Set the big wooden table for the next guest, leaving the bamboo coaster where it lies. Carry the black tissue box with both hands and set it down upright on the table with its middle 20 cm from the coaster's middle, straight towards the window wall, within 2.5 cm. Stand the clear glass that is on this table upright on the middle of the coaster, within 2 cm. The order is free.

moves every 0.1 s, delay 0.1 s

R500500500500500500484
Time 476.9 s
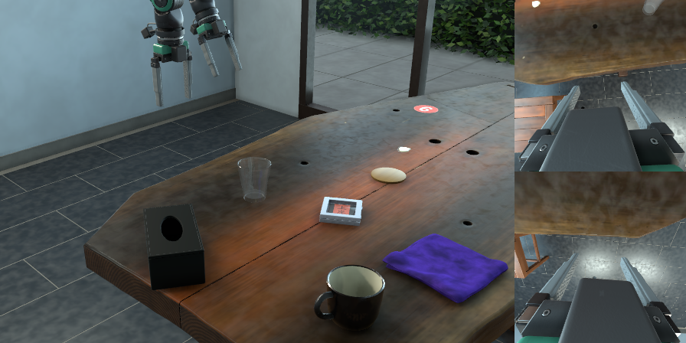C525 R448617612500600500431500428080e407513628 L479617674534588467430500428080e422526729

R508496495498499498500 L504495497499500499500
R521489487496497495468 L510487492498499498500
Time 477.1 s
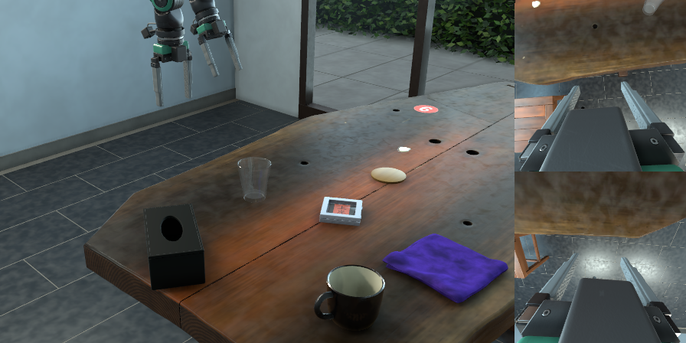C525 R448617612500600500431500428080e407513628 L479616674534588467430500428080e422526729

R535480479493494492500 L517478487496499496500
R544473473492493490460 L522472484495499495500
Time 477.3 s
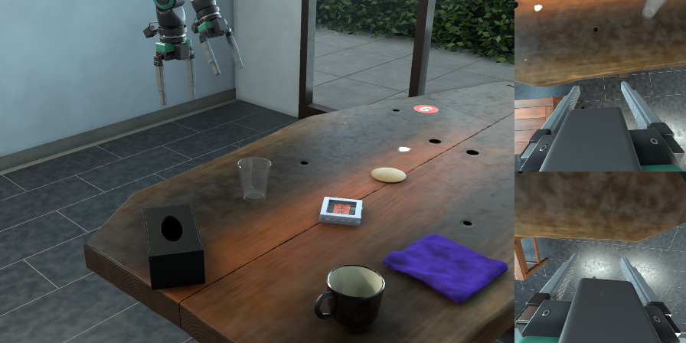C525 R452615609504600497432500426080e408513628 L480614673536587466431500428080e422526729

R547469471490492489460 L524468483495499495500
R549466471490492488460 L524465483495498494500
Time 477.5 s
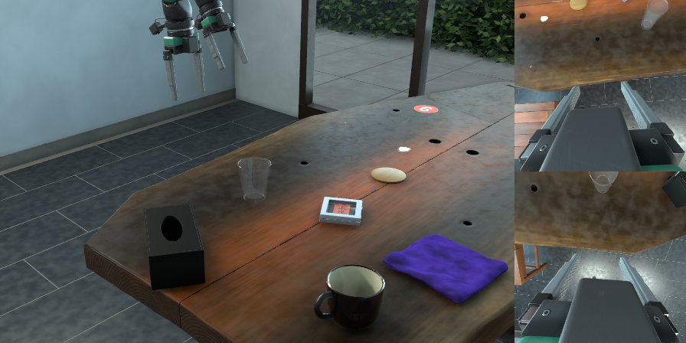C525 R460610604510599492436501423069e409512627 L484609670539585463431500427080e422526729

R548464471489492488460 L524463484495498494500
R546462472489493488460 L522462485495498494500
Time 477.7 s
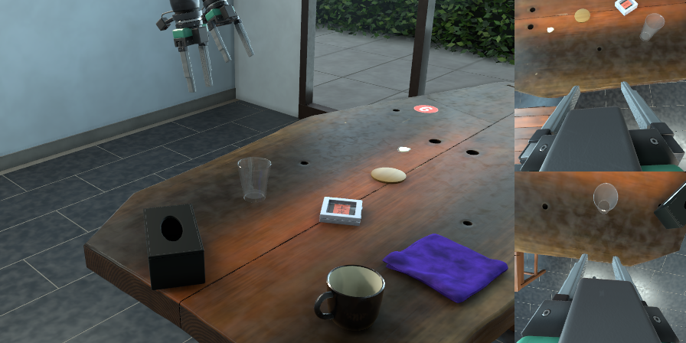C525 R469604599518598487440500420040e410511627 L489602667542582461432500427080e422526728

R544460473488493489467 L522461486494498494500
R543458474488494489500 L521461487494498494500
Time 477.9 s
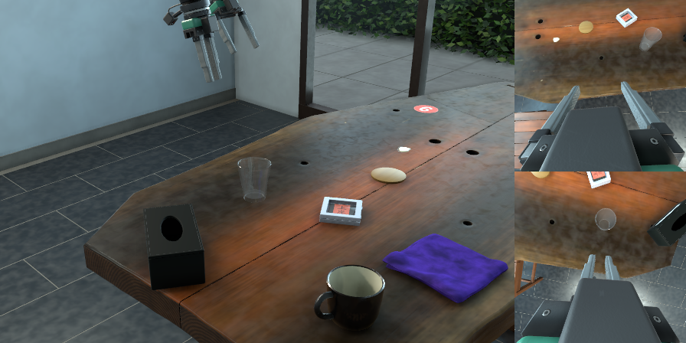C525 R477597594525595481443499418011e412510626 L493596664545579459433500426080e422526728

R542455475488494490500 L520460489494499494500
R540454475488494490500 L519460489495499494500
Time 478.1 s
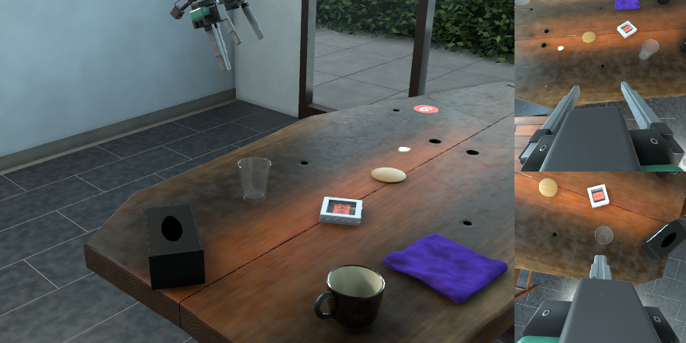C525 R482592591530592477446497416000e413508626 L495591663548577457434500425080e422526728

R537454476488494490500 L517462491495499494500
R534454478489495490500 L515465493496498494500
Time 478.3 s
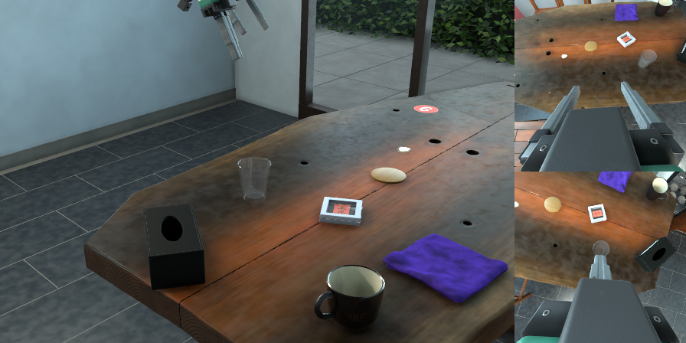C525 R491582585539587470449493414000e414507625 L500582660551573455434500425080e422526728

R529458481490496491500 L512469495496498495500
R524464485491496493500 L509474496497499496500
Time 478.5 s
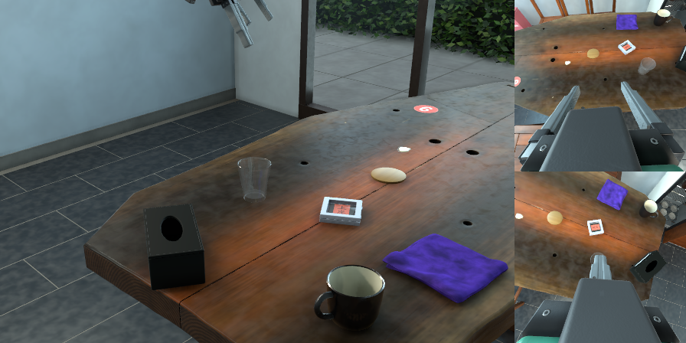C525 R497573582545583466452491413000e415506625 L502575659554570454435500424080e422526727

R516475490494497495500 L506481497
R508487495
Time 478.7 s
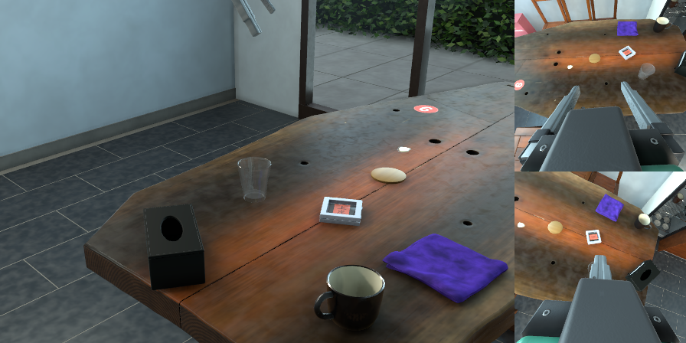C525 R501567579549579463453488412000e416505624 L504571659556568453435500424080e423526727

R502496498499500499500
L500500500499500500500
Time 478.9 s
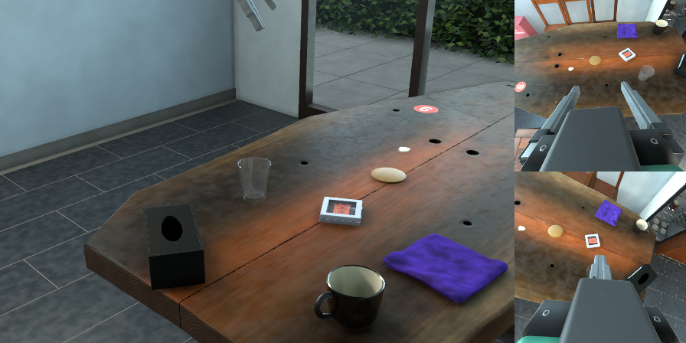C525 R503565578550578462454487412000e416504624 L504569658556567452435500424080e423526727

hold
hold
